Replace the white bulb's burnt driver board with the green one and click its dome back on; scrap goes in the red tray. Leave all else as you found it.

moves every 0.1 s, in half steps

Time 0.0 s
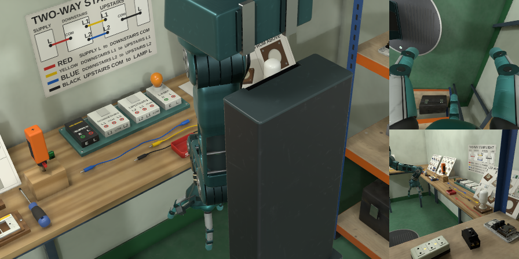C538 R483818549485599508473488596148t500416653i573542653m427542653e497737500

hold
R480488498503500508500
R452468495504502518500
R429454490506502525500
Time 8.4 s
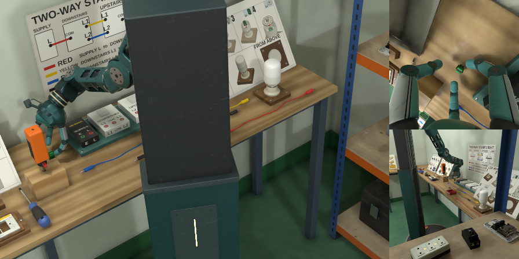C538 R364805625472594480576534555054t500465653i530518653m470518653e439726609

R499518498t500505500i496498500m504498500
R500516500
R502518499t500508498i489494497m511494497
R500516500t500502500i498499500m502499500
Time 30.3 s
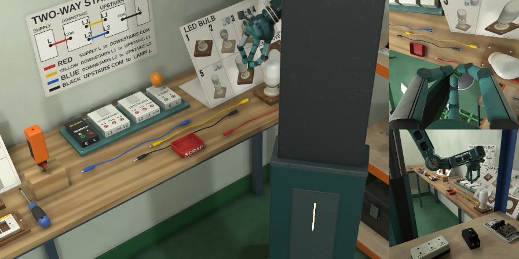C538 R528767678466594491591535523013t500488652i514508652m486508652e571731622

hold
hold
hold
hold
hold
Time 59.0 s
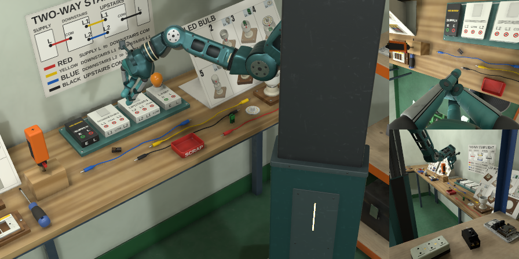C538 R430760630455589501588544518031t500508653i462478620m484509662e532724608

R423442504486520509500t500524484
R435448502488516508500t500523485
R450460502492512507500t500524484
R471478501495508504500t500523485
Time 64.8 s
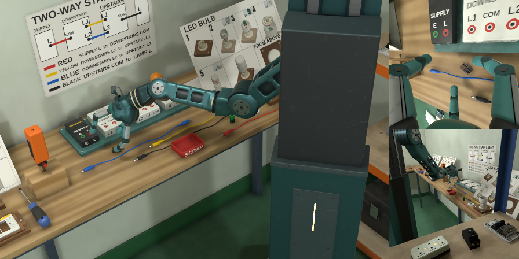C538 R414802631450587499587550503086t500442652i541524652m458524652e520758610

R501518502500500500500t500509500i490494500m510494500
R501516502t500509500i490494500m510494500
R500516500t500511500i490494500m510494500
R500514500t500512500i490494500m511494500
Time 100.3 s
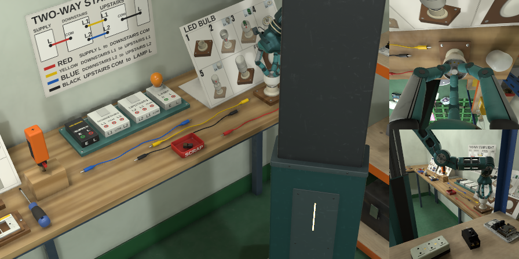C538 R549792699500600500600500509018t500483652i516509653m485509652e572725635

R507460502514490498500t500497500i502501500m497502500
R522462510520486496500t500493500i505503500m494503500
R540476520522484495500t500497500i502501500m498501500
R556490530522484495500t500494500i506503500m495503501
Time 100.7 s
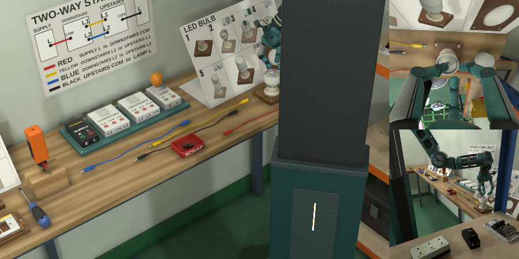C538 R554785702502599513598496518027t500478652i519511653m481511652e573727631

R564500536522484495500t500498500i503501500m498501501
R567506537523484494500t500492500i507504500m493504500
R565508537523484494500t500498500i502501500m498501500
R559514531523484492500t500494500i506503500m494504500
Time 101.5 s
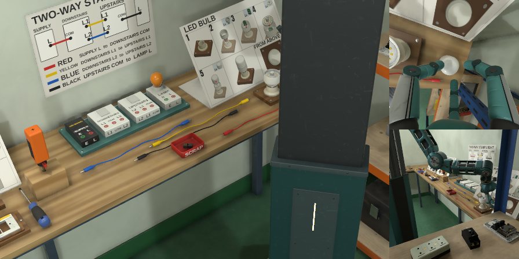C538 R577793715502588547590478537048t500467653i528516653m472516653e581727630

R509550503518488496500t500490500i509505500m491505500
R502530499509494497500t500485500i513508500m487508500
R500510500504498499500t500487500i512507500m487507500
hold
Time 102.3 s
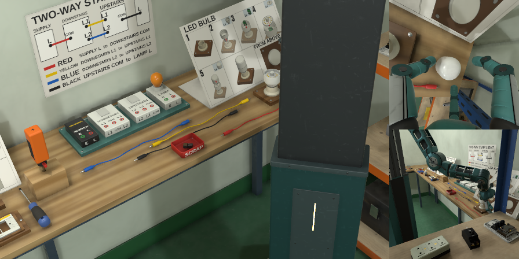C538 R578800716501584554587473540083t500450653i543525653m457525653e582728629

R504534511t500503500i498499500m502499500
R503536509t500504499i495497499m505497499
R503530503t500512498i485491497m515491497
R502528499t500503500i497498500m503498500
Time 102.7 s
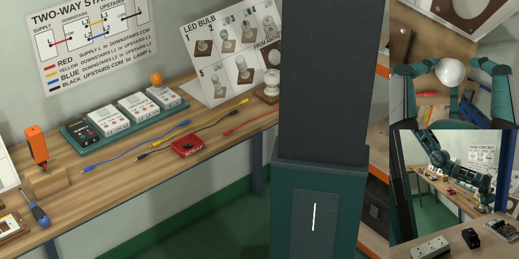C538 R579808717501584554587473540065t500458651i534520651m465520651e583725635

R500524500t500499501i503501501m498501501
R500514500t500495501i507504501
hold
hold
Rt500503500i497498500m503498500
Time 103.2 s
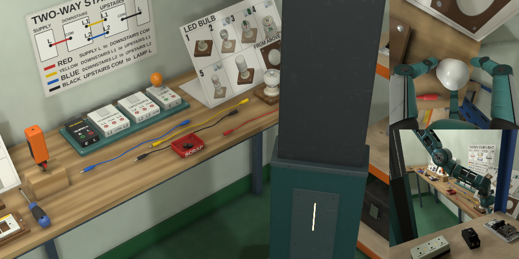C538 R579810717501584554587473540075t500454652i540523652m461523653e584723638

Rt500505500i496498500m505497500
Rt500505500i496498500
Rt500505500i496498500m505497500
Rt500505500i496498500m505497500
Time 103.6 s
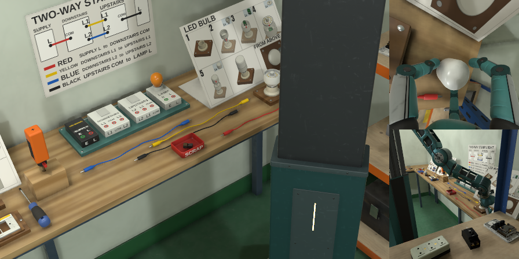C538 R579810717501584554587473540065t500459653i536521652m465520653e584723638

Rt500505500i496498500m505497500
Rt500502500i496498500m502499500
Rt500499500i496498500m500500499
Rt500502500i499500500m502499499
Rt500512497i487493496m516491495
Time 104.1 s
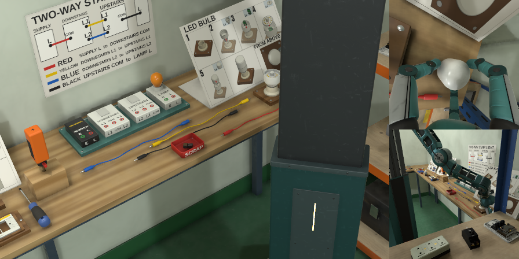C538 R579810717501584554587473540060t500461653i532519653m467519653e584723638

Rt500523492i475486489m528484488
Rt500530488i467481482m536479481
Ri468482484
Rt500528489m534480482
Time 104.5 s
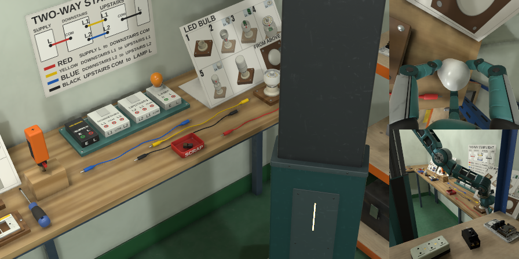C538 R579810717501584554587473540054t500464652i530517651m469518652e584723638

Ri470483485m534480482
R498498501m534480482
R496480499500498500500
R492456496498494501500
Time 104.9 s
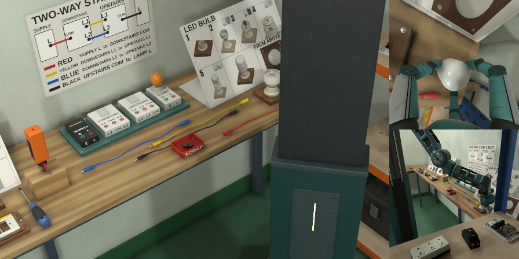C538 R579807717500584554587473541054t500464652i530517651m469518652e583724636

R487432492497492499500
R481416487497490499500
R471410482496486499500
R458412476494484500500
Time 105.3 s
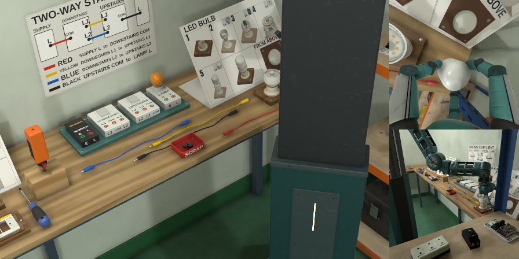C538 R573790714496586551583474550054t500464652i530517651m469518652e581728629

R443428466494484500500
R430446460496486499500m534479482
R422466454496486501500m533479482
R419482453496488501500m533479482
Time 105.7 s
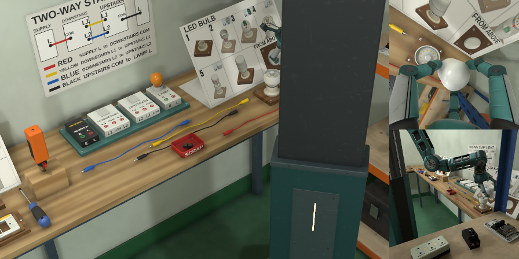C538 R558779705491587548577476559054t500464652i530517651m469518652e576731623

R432498459496490499500m533479482
R450512470498492501500m533479482
R475522487m533479482
R492528496m533479482
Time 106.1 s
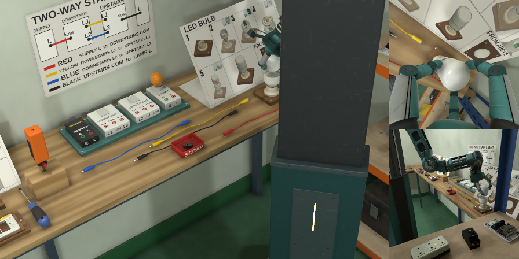C538 R549782700489588546575476562054t500464652i530517651m469518652e573733618

R500526500m533479482
R502522499m533479482
Rm533479482
Rm533478482
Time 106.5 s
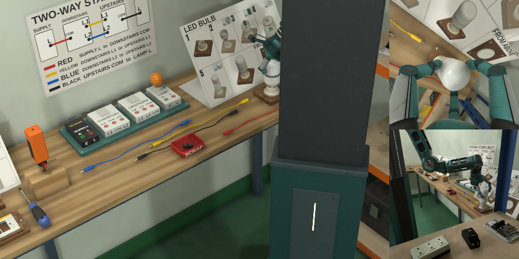C538 R549786700489588546575476562054t500464652i530517651m469518652e573733618

R500500500i470483486m533478482
Rm533478482
Rm533478482
R500504500m533478482
R501508497m533478482
R501510497m533478482
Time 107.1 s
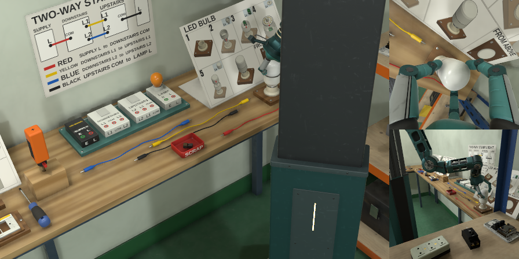C538 R549787699489588546575477562054t500464652i530517651m469518652e573733618

R500510500m533478482
R500510500m533478482
R500510500m532478482
Rm532478482
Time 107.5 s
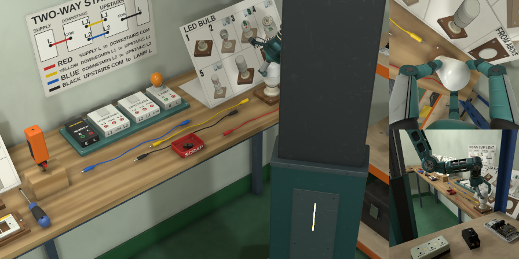C538 R550788699489588547575476562054t500464652i530517651m469518652e573733618

R500508500497500499500m532478482
Rm532478482
Rm532478482
Rm532477482
Rm532477482
Rm532477482
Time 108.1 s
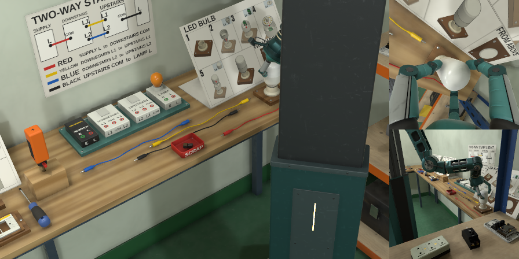C538 R550789699489588546574476562054t500464652i530517651m469518652e573733618

R498504501m532477482
R498500501m532477482
Rm532477482
R500500500m532477482
Rm532477482
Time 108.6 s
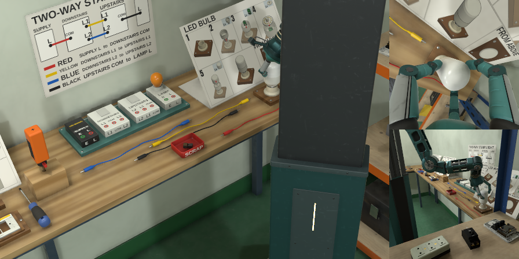C538 R550788699489588546574477562054t500464652i530517651m469518652e573733618

Rm532477482
Rm532477482
Rm532477482
Rt500522492i477487491m525482488
Rt500508498i492495498m509493497
Rt500499500i500500501m499500500
Rt500499500i501500500
Rt500498500i501501500m499501500
Rt500498500i501501500m499501500
Rt500495500i505503500m495503500
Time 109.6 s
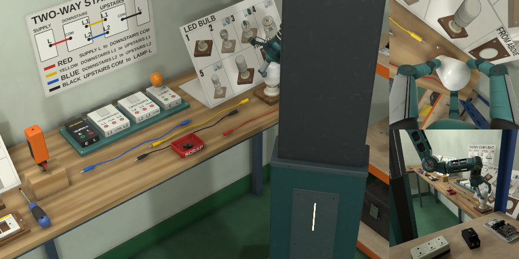C538 R550788699489588546575477562060t500461652i532519652m467519652e573733618

Rt500489500i511506500m489506500
hold
hold
Rm498501500
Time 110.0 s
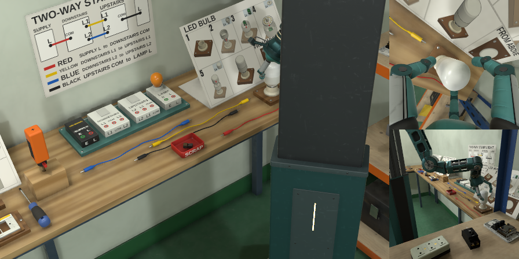C538 R550788699489588546575477562082t500451652i542524652m457525652e573733618

hold
R500498500t500497500i503502501m498501500
R501486496505500503500t500496500i504502501m497502500
R501472491511500503500t500498500i502501500m498501500
R503460484518500503500t500494500i506503500m494503500
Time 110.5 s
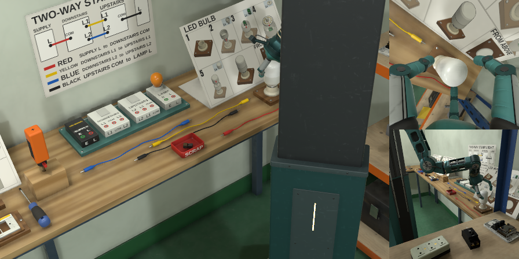C538 R550784698488586551575474561089t500447652i545526652m455526652e573734615

R504450480520500504500t500498500i502501500m498501500
R506446473523500505500t500493500i507504500m493504500
R508446468525500506500t500498500i502501500m498501500
R510450461525500506500t500493500i506504500m494504500
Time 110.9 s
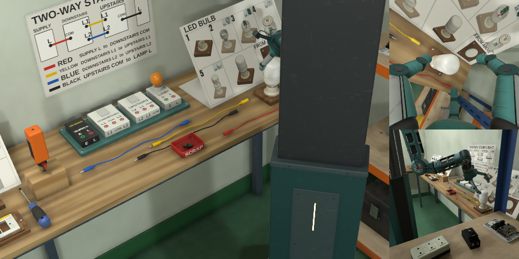C538 R551773692485575564576467556100t500442652i551529653m450529653e574737602

R512452458525500506500t500498500i502501500m498501500
R509456457523500505500t500493500i506504500m494504500
R508460461520500504500t500499500i501501500m498501500
R507468470516500503500t500494500i506503500m494503500
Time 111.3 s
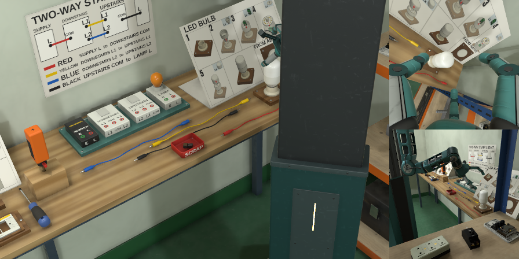C538 R553763684483563575577461550110t500437652i555532653m445532653e575738587

R504480482511500503500t500490500i509505500m491505500
R501490491507500502500t500486500i513508500m487508500
Rt500483500i515509500m485509500
Rt500489500
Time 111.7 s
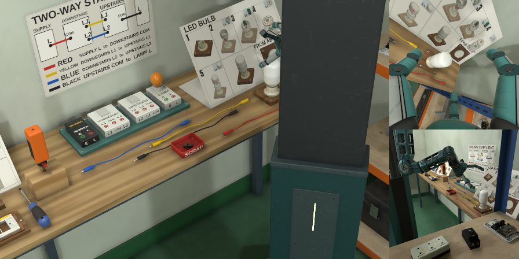C538 R553761682482560578578460549146t500419653i571541653m429541653e574737582

Rt500494500
Rt500498500
hold
hold
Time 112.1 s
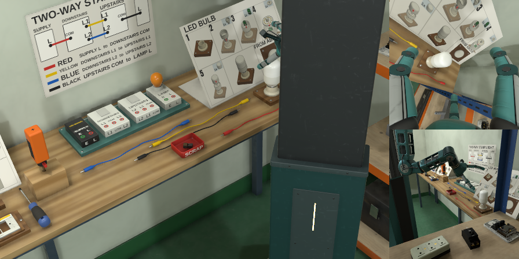C538 R553761682482560578578460549148t500415653i573542653m427542653e574737582

hold
hold
hold
hold
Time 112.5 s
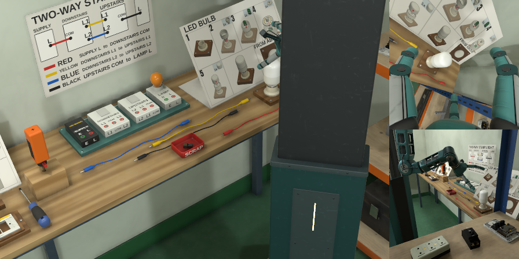C538 R553761682482560578578460549148t500415653i573542653m427542653e574737582

hold
hold
hold
hold
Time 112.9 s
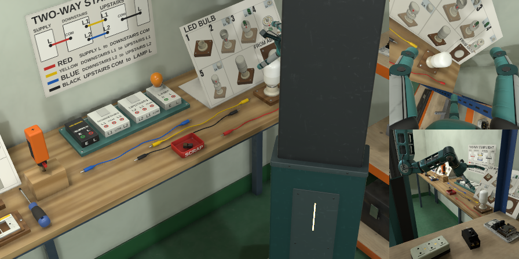C538 R553761682482560578578460549148t500415653i573542653m427542653e574737582

done
